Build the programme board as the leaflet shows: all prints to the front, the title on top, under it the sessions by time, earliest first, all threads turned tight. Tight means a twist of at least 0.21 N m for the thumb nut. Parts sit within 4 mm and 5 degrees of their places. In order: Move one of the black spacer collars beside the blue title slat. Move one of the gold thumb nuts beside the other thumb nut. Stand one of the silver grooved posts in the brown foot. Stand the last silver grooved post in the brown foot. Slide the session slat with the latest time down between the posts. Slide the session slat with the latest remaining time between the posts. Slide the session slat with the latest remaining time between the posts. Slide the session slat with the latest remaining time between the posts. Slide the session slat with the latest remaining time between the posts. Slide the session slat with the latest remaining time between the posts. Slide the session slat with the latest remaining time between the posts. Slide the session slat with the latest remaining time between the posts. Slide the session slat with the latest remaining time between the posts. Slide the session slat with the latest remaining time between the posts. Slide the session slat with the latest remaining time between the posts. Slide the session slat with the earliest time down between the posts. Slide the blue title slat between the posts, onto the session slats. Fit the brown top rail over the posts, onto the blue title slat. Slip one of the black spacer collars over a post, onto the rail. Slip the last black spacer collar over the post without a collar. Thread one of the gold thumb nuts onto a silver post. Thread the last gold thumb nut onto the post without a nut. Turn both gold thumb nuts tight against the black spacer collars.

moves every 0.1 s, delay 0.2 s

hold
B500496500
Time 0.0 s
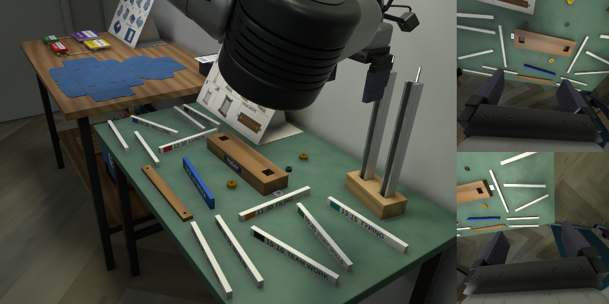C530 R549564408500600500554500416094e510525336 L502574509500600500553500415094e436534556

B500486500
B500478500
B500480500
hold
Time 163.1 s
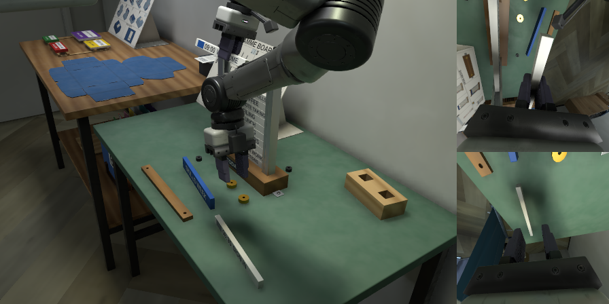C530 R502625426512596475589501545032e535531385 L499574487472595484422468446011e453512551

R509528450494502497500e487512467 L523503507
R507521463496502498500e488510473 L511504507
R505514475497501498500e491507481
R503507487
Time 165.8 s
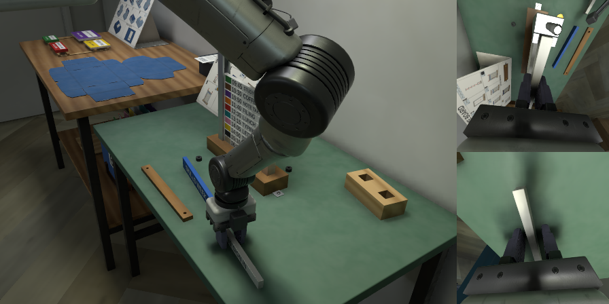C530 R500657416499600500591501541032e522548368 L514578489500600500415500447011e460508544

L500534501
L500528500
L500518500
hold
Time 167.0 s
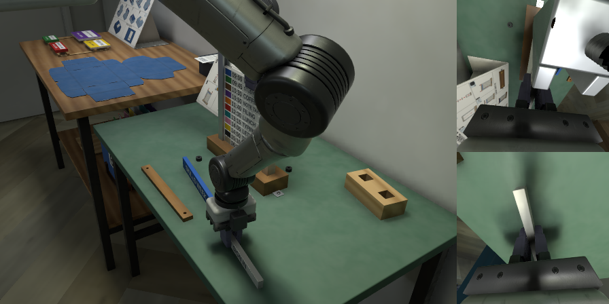C530 R500657416499600500591500541011e522548368 L514594489499600501415500447016e459518541

hold
hold
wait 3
R500498500
R500488500
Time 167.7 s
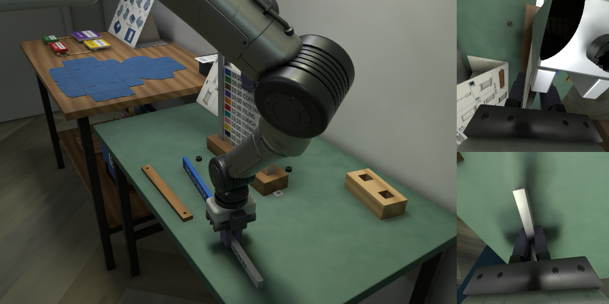C530 R500657416499600500591501541011e522548368 L514594489499600501415500447030e459518541

R500476501 L500498500
R500464508499499500500 L500488500e502489503
R500456519499499502500 L498478499
R500455534498499504500 L486474492
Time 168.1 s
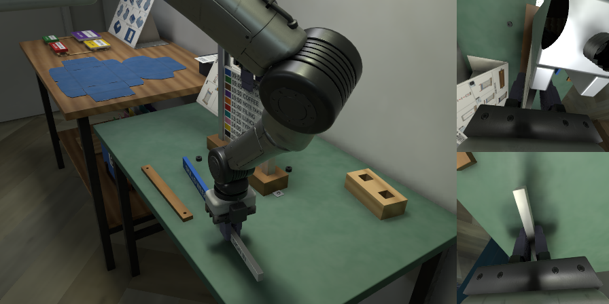C530 R500648417499600500591501541011e525543365 L514593489499600501415500447030e460516541

R499457544497499505500 L470477484
R497459549497498505500e516485537 L454486483
R497458550497498505500e515484540 L446496492
R498458549497497505500e513484540 L448507514
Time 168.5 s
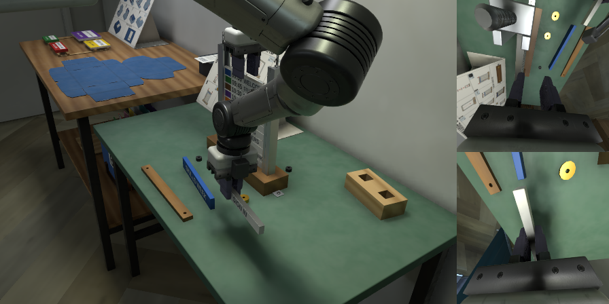C530 R499629434494600497590507543011e531537375 L503583483499600501415500447030e458511546

R498458548497498506500e510484539 L455514535
R498458549498498506500 L459517547
R499457549498498505500 L462517549
R500457547497498505500 L463517549e452499534
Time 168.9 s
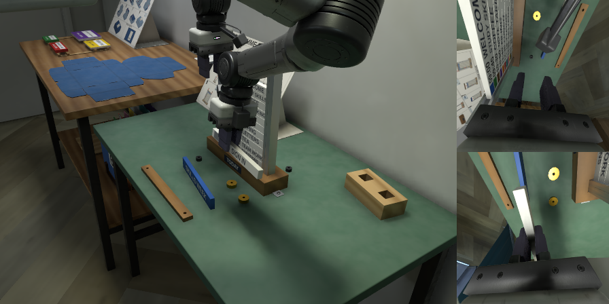C530 R498611454486599492588516545011e535530391 L483588495500600501415500447030e444512559

R500456546497498505500 L463517549e450497531
R500456546497498505500 L463517550500500500500e449496527
R500455546497498505500 L462517549e447497523
R500455545497498505500 L462517549e446495520
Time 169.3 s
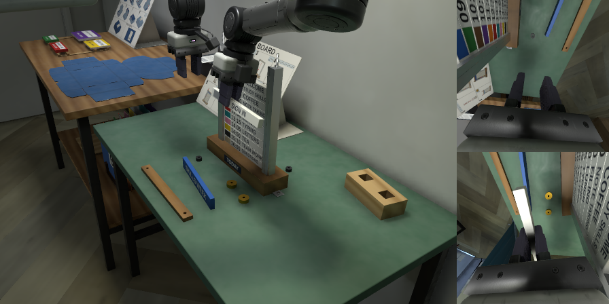C530 R498595471480597488585523547011e536524403 L469594512499600501415500447030e428512569

R501456545497498505500 L463517549e447495516
R507465543497499504500 L465516547e451494512
R514476538498499503500 L468514542
R518489527 L476511532e464500504
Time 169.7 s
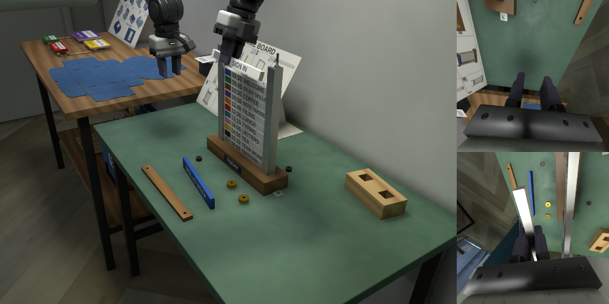C530 R498576491473595483582532548011e534516420 L453601533499600500415500447030e405510578

R517500516 L484508521e473505501
R511504507500500500500 L492504510e485504500
Le494502500
hold
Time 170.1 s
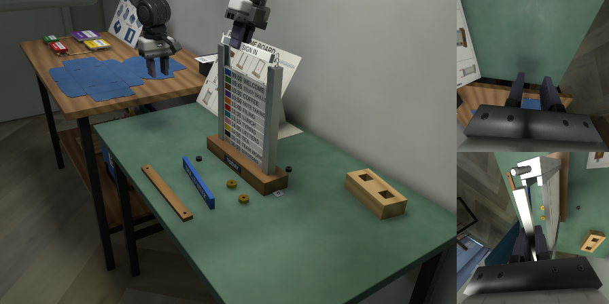C530 R504572501472594481581534548011e531513430 L444605545499600500415500447030e390510579

hold
hold
R502501502
R503503504
R502504506
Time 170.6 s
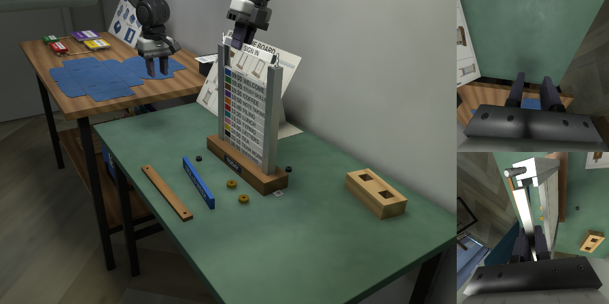C530 R504573501471594481581534548011e530513431 L444605545499600501415500447030e388510579

R502504506501500500500
R502503504502499498500
R502503502504499494500
R501503499508499488500
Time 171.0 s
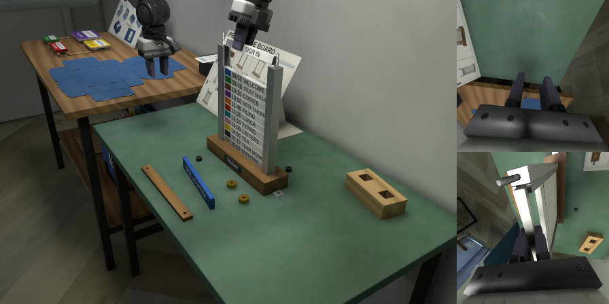C530 R506574504471594482581534549011e529514432 L444605545499600501415500447030e388510579

R500504498511499484500
R499505497511499484500e507490490
R498505498509500486500
R499503499506500492500
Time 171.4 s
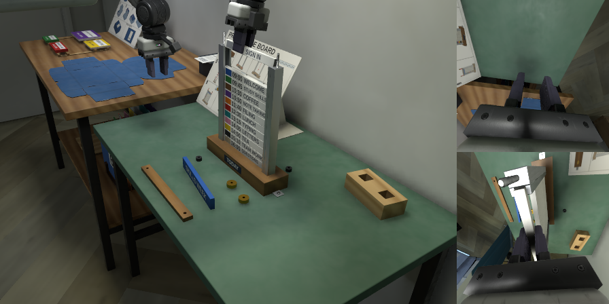C530 R506576503489599494584512553011e532511429 L444605545499600501415500447030e388510579

R499502500502500497500
hold
R500500500
R500501500
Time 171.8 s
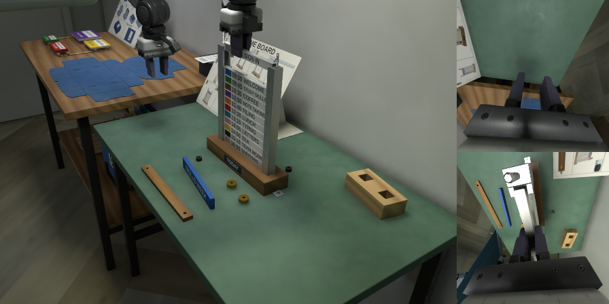C530 R505577503499600501585500553011e532510428 L444605545499600501415500447030e388510579

R501508499
R501516500
R500522500
R500523500
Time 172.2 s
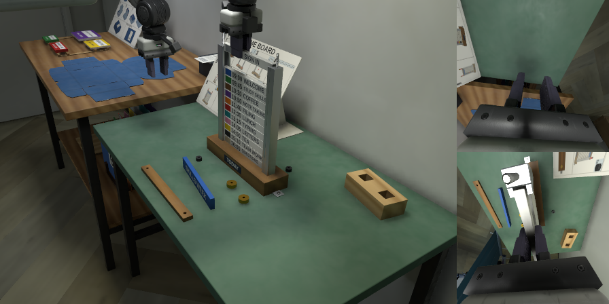C530 R506578503499600501585500553011e532511428 L444605545499600501415500447030e388510579

R500519500
R500512500
R500505500
hold
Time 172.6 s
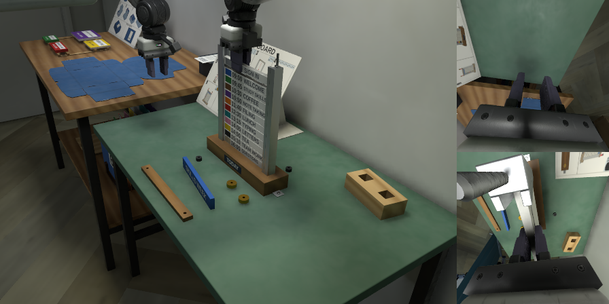C530 R506587503499600501585500553011e530517428 L444605545499600501415500447030e388510579

hold
hold
R500501500500500500519
hold
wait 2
